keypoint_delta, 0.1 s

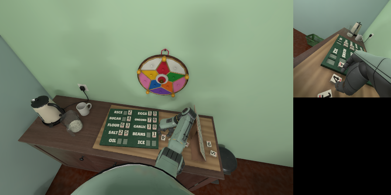R 128 901 434, -4 99 -13, -97 -1 22, 20, tips 20 28 148, 20 84 150, 8 52 89, -13 49 79. Base. Head -16 49. Camera 968, 0 75 66, 100 0 0

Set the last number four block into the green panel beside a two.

R502505500505500499496500501t500500500i500500500m500500500r500499499 B500500500
